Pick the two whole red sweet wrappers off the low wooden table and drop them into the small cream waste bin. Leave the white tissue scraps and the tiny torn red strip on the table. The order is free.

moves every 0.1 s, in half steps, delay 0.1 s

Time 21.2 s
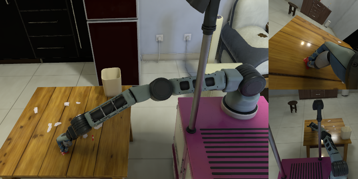C539 R400739422489598484406495535002t513528605i518540605m503545605r489542602l477541592e526674461

Rt499508499m500495500
Rt499508500m500495500
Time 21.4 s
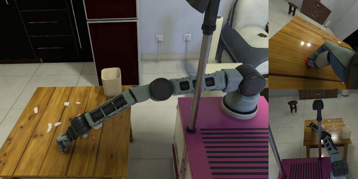C539 R400739422488598484406494535000t513530605i518539604m503543605r489539602l477540592e526674461

Rt500508499m500495500
Rt500510499
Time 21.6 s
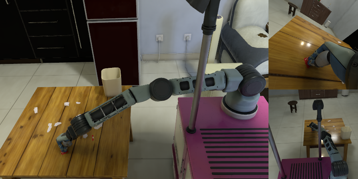C539 R400739422488598485406494535000t513532606i518540605m503542606r489538602l477540592e526674461

Rt500510497i499496498m500497499
Rt501516495i499493497m501496498
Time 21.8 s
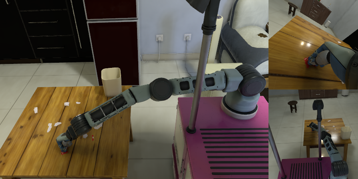C539 R400739422488598485406494535000t513533606i518541605m503540605r489538602l477540592e526674461

R505508497t501518493i499491496m501496498
R505494497t501517494
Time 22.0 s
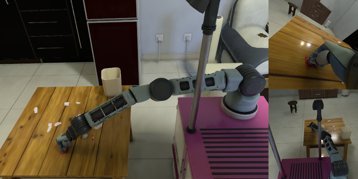C539 R400739422488598485406494535000t513536605i519541605m504540605r489538602l477540592e526674462

R505478497
R502452499
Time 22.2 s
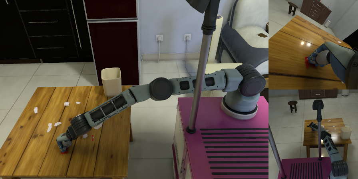C539 R401737422489598485406495535000t512540604i520540605m504539605r489538602l477540592e526672462

R502436501t502511496i496492497m500497499
R502430501t502512496
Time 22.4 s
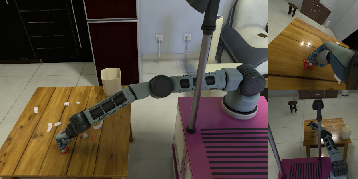C539 R401731422489598484406495535000t512540604i520541605m504539605r489538602l477540592e526667463

R502438501i497491496e502472509
R501458498t501497500i499500500m500503500r500504500l500504500
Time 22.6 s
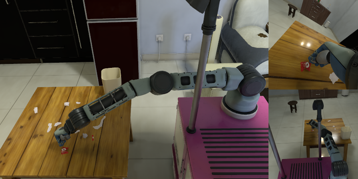C539 R401724422489598484406495535000t512539605i518542605m503538605r489538602l477540592e527664464

hold
hold
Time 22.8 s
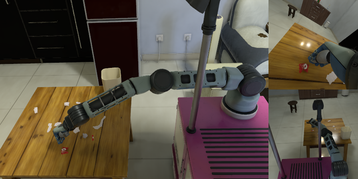C539 R401722422489598484406495535000t512538605i519544606m504540604r489541602l477543592e527663464

Rt501500500i499498499
R502498501t501501500i499497499
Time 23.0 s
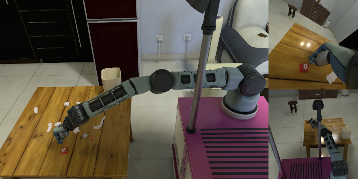C539 R401722422489598484406495535000t512537604i518544606m504540604r489542602l477544592e527663464

hold
Rt501501499i500497499
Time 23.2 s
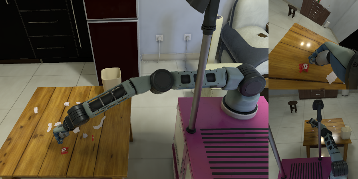C539 R401722422489598484406495535000t512538605i518544606m504540604r489542602l477544592e527663464

Rt500501499i500497499m499502501
hold
Rt500501499
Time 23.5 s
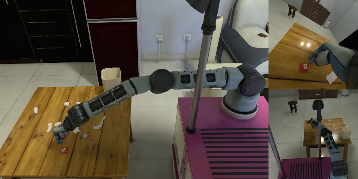C539 R401722422489598484406495535000t512538604i518544606m503540604r489542602l477544592e527663464

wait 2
Rt501502499i500497499
hold
R502498499502494501500t500498500i500501500m499504501r500503500l499503500
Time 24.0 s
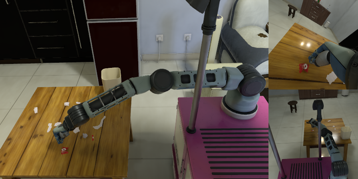C539 R401722422489598484406495535000t512538603i519543606m503540604r489542602l477544592e527663464

R502500499506484502500t500486501i501511502m499512502r500511501l498511501
R502502501508476500500t500475501i501522501m499521502r500520501l499520501
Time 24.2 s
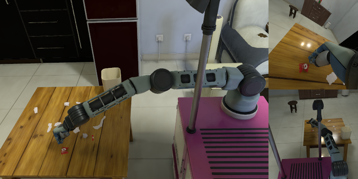C539 R401723422489598486405494530000t512535604i519546606m502544605r489545602l476547592e527663465

R504504499508472500500t500474500i500522500m500522501r500522500l500521500
R504504499508470500500i499517499
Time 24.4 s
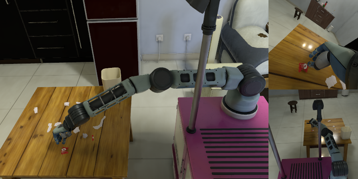C539 R401723422491599488402493519029t512518605i519561607m502559606r489560603l476562593e526663467

R504502501510468501500t500492499i499508498m501510499r500508499l501508498
R504504499510468501500t501498500
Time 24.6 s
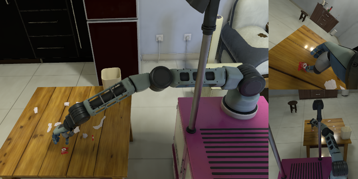C539 R401724422492599491401492507044t512511604i519568606m502566606r489567603l476568592e526663470

R504504499508468500500i499500499m501502499
R504506499509468498500
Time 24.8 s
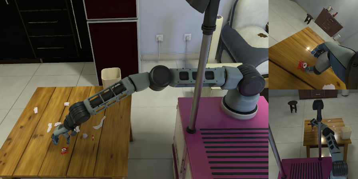C539 R402724422493599493400492494045t512510604i518569605m503568605r489568602l476569591e526664472

R504506499511468499500i499499500
R504504499510470501500
